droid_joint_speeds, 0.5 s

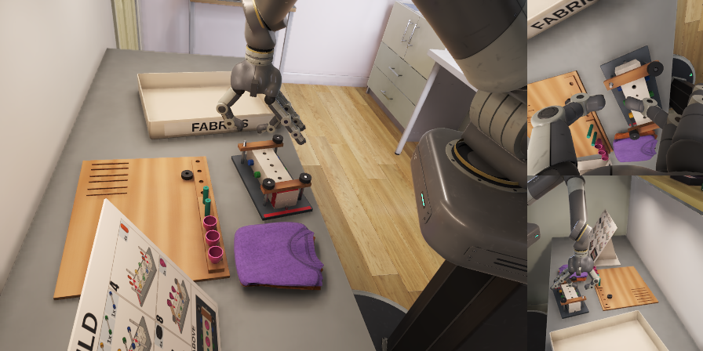R joints -30 51 -64 115 41 64 87, 512 -167 121, 0 0 -100, -99 -16 0, 30, tips 0 -28 158, 30 125 157, 0 26 160, -30 124 157. Torso joints 773. Camera 367 574 588, 10 -77 -62, -96 -23 14

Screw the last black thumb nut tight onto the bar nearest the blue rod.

[0.07, -0.12, 0.32, -0.19, -0.24, -0.17, -0.81, 0.80, 0.000, 0.000, 0.000, 0.000, 0.000, 0.000, 0.000, 0.000, 0.000, 0.000, 0.000, 0.000, 0.000]
